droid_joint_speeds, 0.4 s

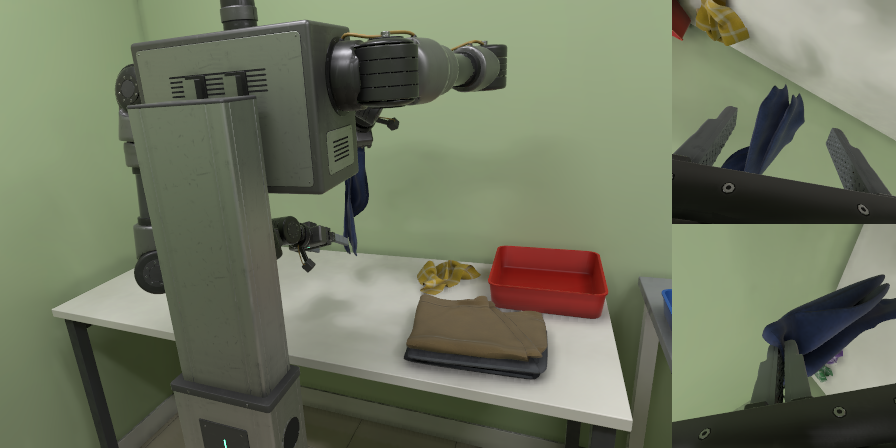R joints 89 22 -90 123 -58 -53 52, 559 -9 454, 72 46 -53, -45 -28 -85, 4. L joints -11 5 -51 112 43 -34 -172, 415 33 184, 85 -22 -48, 7 95 -31, 90. Torso joints 932. Base. Camera -715 -499 636, 87 39 -30, 39 -92 -8

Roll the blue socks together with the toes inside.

[0.02, -0.03, -0.01, 0.02, -0.05, -0.04, 0.08, 0.98, 0.59, 0.27, -0.96, -0.13, 0.91, -0.12, 0.02, 0.18, -0.001, 0.000, 0.000, 0.000]
